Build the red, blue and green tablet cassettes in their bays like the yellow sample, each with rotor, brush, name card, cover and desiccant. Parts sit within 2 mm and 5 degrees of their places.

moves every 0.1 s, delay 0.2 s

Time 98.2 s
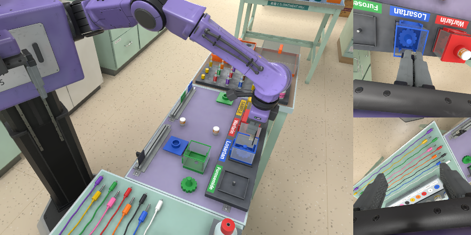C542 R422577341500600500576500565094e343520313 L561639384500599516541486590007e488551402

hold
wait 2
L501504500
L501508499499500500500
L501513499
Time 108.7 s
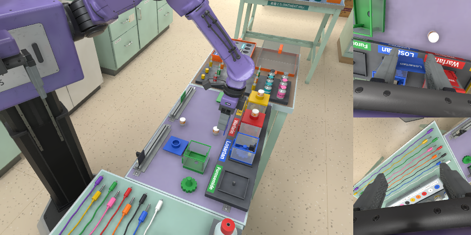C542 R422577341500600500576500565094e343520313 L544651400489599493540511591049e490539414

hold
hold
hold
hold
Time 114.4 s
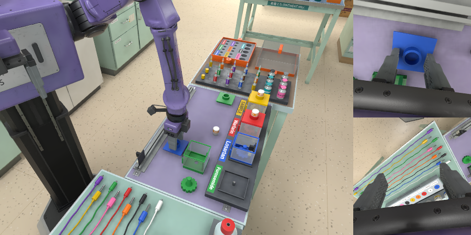C542 R422577341500600500576500565094e343520313 L500672400499600500543500590046e482535406

hold
hold
L500500500500500500460
L500500500500500500460
L500500500500500500468
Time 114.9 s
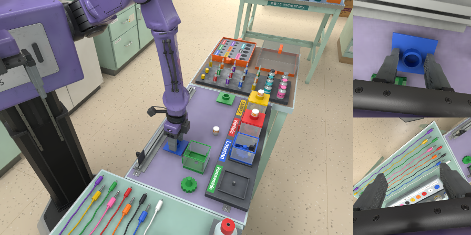C542 R422577341500600500576500565094e343520313 L500673400499600500543501590043e483536406

hold
L500496500
L500489500
L500475500
L500458500e471466500
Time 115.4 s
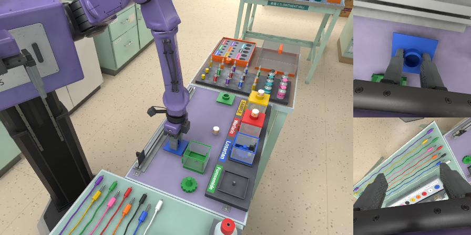C542 R422577341500600500576500565094e343520313 L500672400499600500543501590032e482535406

L502443499e459457501
L507432498e451453503
L518432496e456460506
L534440492499499499500
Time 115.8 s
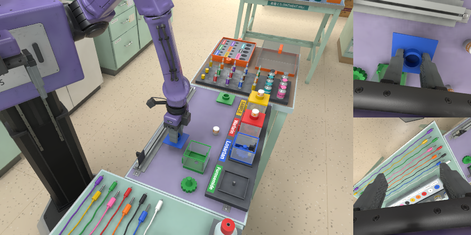C542 R422577341500600500576500565094e343520313 L501658400500600499543501590032e473524407

L551456489498499499500
L565475485497499499500
L573491484497499499500
L577502483497499498500
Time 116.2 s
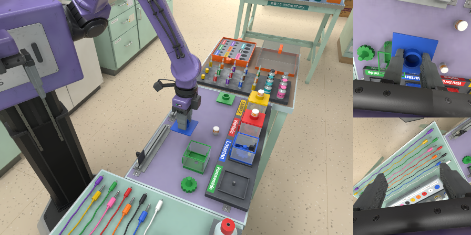C542 R421577341500600500576500565094e343520313 L512643397500600498543502590032e467518409

L578507482496499498500
L578509482496499498500
L576510483496499498500
L572510484496499497500
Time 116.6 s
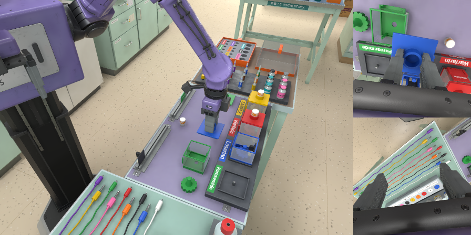C542 R422577341500600500576500565094e343520313 L535644391501600495542505591032e478528409

L563509486
L549507489497499498500
L533505493
L518503496
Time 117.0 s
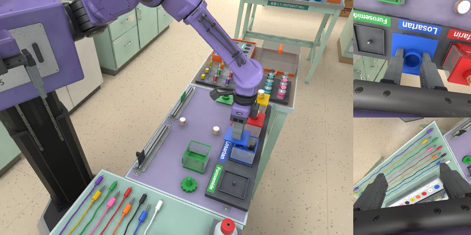C542 R422577341500600500576500565094e343520313 L555646387502600492541507591032e489541410

L508501498
hold
hold
hold
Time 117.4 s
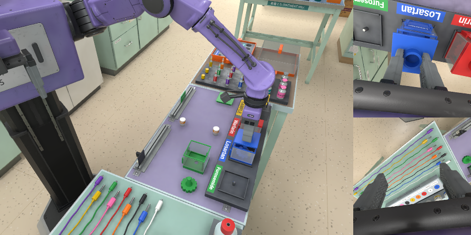C542 R422577341500600500576500565094e343520313 L559647386503599490541508591032e491545411

L500503500500499499500
L500505500
L500507500
L500506500
L499506502
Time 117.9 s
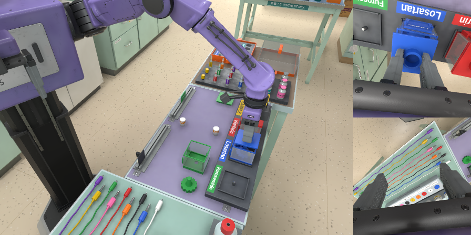C542 R422577341500600500576500565094e343520313 L559648386504599490540507591032e491545410

L499505503
L499504503
L499504502
L500504500503500501500
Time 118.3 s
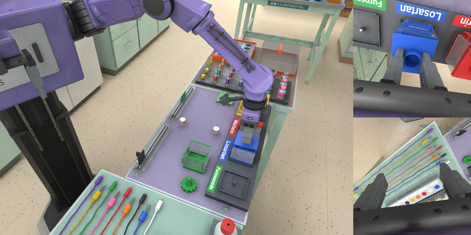C542 R422577341500600500576500565094e343520313 L559650386504599490540507591032e491546411

L500505499507500502500
L500505498509500503500
L500505498508500503500
L499504499506500502500
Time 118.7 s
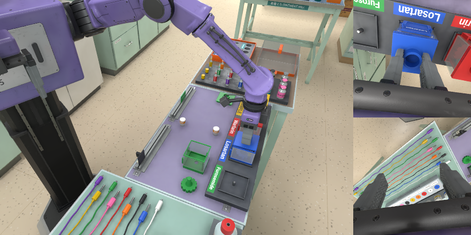C542 R422577341500600500576500565094e343520313 L559651386502600495540504591032e491549409

hold
hold
hold
hold
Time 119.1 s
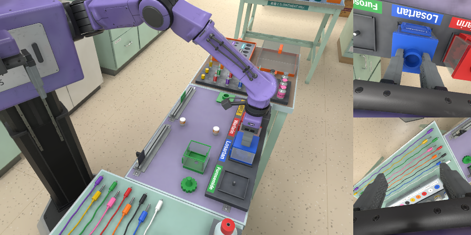C542 R422577341500600500576500565094e343520313 L559652386500600500540500592032e491552407

hold
L500501500500500500510
hold
hold
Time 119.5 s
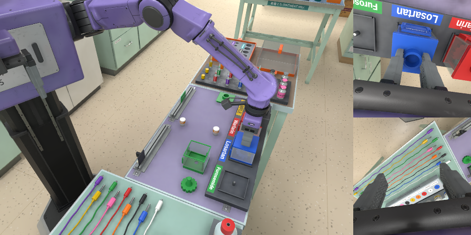C542 R422577341500600500576500565094e343520313 L559652386500600500540500592032e491552407

hold
L500499500
L500493500
L499485502500500500512
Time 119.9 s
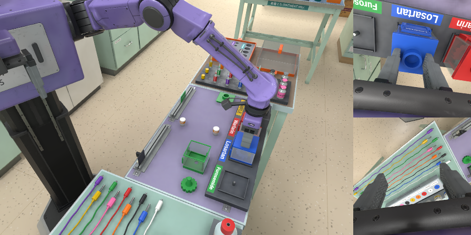C542 R422577341500600500576500565094e343520313 L559652386500600500540500592042e491552407

L493478512
L485476524e488465506
L475487539e487461509
L467501550
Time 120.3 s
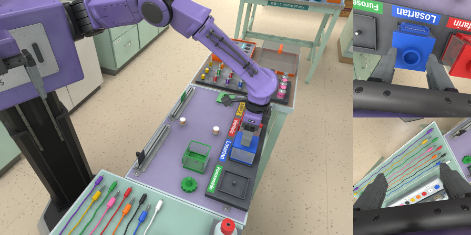C542 R422577341500600500576500565094e343520313 L558647388500600500540500592054e490546408

L462515556
L461524558
L464530555
L468534548
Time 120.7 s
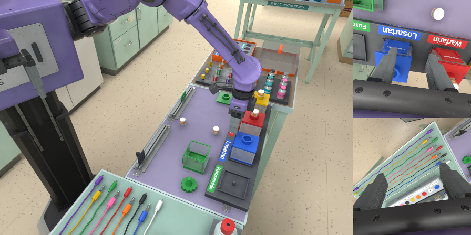C542 R422577341500600500576500565094e343520313 L548649403501600500540500592054e487537412

L476532535
L484528522
L492519511
hold
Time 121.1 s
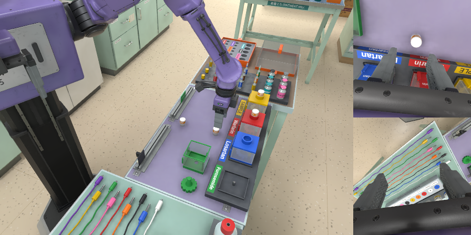C542 R422577341500600500576500565094e343520313 L540659416500600500540500592054e490536418

hold
hold
hold
L499506500500500501484
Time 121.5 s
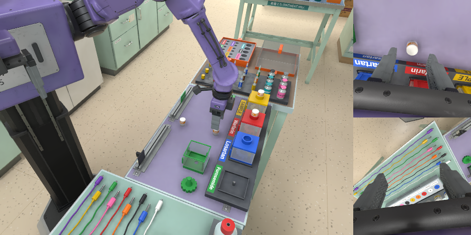C542 R422577341500600500576500565094e343520313 L539661417500600500540500592054e491537418

L499514500
L499523500
L500527501
L500526501
L500520500
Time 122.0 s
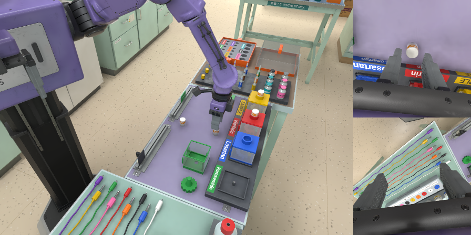C542 R422577341500600500576500565094e343520313 L539665417499600500540500592038e493541418

L500513500
hold
hold
hold
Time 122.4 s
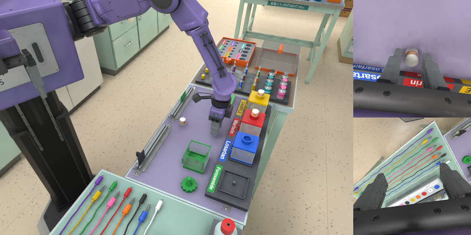C542 R422577341500600500576500565094e343520313 L539671417499600500540500592038e495545418

hold
L500500500500500500462
hold
hold
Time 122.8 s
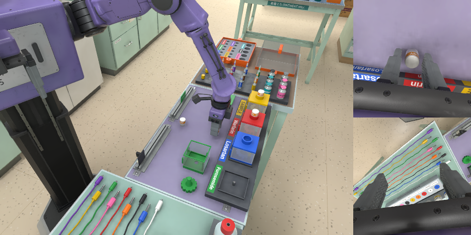C542 R422577341500600500576500565094e343520313 L539672417499600500540500592036e495546418

hold
L500496500
L500489500
L500477500
L501462499
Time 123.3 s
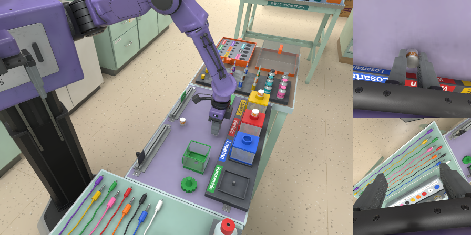C542 R422577341500600500576500565094e343520313 L539671417499600500540500592022e495545418

L503449494
L508440487e476465492
L515440477
L523446465
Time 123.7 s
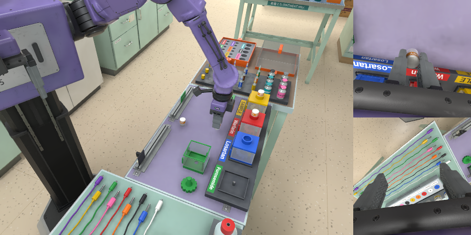C542 R422577341500600500576500565094e343520313 L540659416500600500540500592022e490536418

L530457455
L535470446
L537481443
L536489444
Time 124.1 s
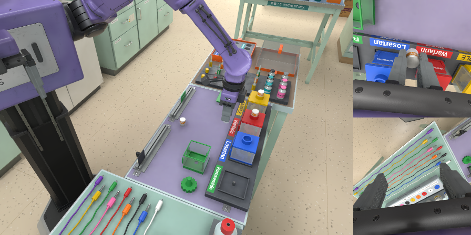C542 R422577341500600500576500565094e343520313 L547644404499600500540500592022e486533413

L530496452
L523502464
L514505477
L508505488
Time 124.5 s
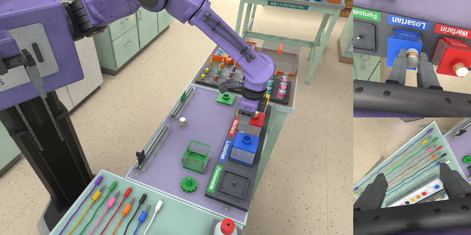C542 R422577341500600500576500565094e343520313 L557642389499600500540500592022e489543408

hold
hold
hold
hold
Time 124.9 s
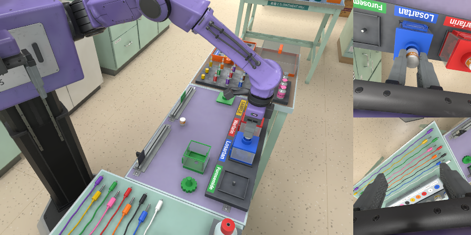C542 R422577341500600500576500565094e343520313 L559643386499600500540500592022e490546407

L500501500
L499503500501500501500
L499504500
L499505500
L500505500
L500507500
